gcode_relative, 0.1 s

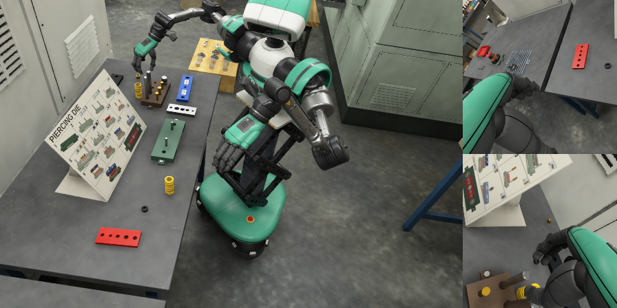R 393 -393 1041, 3 0 -100, 100 1 3, 38, tips 15 21 125, 23 73 125, 6 73 125, -10 40 66, -22 39 60. L 500 339 1189, 0 0 -100, -100 0 0, 96, tips 15 12 123, 21 -106 124, 4 -106 125, -13 -107 122, -28 -104 102. Base. Camera 964 806 1849, -50 -51 -70, -78 61 11

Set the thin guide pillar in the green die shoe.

T1 G91 G1 X0.1 Y-0.2 Z-4.2 A0.0 B0.0 C0.0 S36.2
T1 M100 (thumb) 0.1 2.6 0.2
T1 M100 (index) -0.2 -2.1 0.5
T1 M100 (middle) 0.0 -3.0 -0.7
